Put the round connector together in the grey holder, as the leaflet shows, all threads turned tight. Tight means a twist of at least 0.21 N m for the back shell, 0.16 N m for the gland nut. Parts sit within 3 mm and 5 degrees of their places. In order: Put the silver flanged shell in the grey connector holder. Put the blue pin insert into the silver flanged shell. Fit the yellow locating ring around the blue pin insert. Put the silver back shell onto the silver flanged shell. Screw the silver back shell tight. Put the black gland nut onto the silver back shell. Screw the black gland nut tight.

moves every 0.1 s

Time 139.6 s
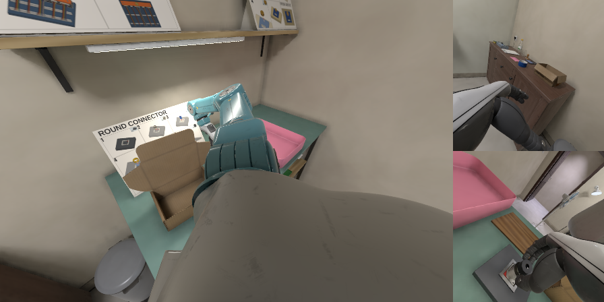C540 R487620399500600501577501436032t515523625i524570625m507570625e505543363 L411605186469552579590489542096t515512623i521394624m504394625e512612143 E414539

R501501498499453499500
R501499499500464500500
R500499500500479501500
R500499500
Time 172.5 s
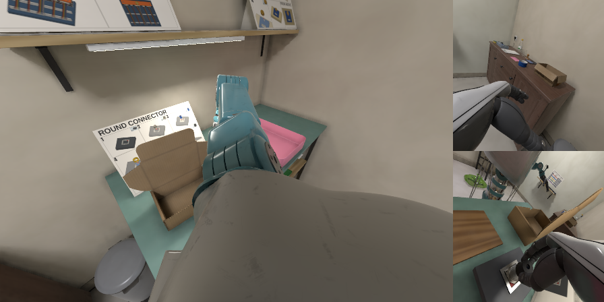C540 R488621399500600500448499415018t512531623i524562625m507565625e503537363 L412604186469552579590489542096t515512623i521394624m504394625e512612143 E414539

hold
Rt510523492
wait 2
R500501501t507514496i498494498m499492497
R500500501t501503500i500499500m500499500
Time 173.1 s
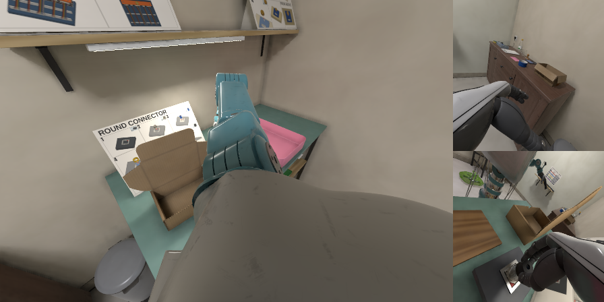C540 R488621399500600500446500416018t512530624i524562625m506565625e503536363 L412604186469552579590489542096t515512623i521394624m504394625e512612143 E414539

Rt500499500i500501500m500501500
R499500501t500499500i500502500m500501500
R499499500t500499500i500502500m500502500
R500499500500499500500t500498500i500502500m500502500
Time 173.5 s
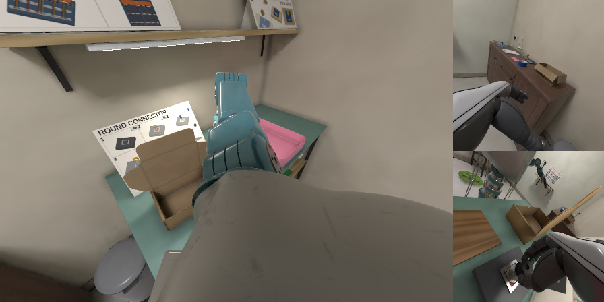C540 R488620399500600500446500416023t512528624i524565625m507567625e503536363 L412604186469552579590489542096t515512623i521394624m504394625e512612143 E414539

R500499500500493500500t502495500i500505500m500504500
R499500500500486500500i499506500m500502500
R499500500500479500500t503497500i499504500
R500501500500475500500
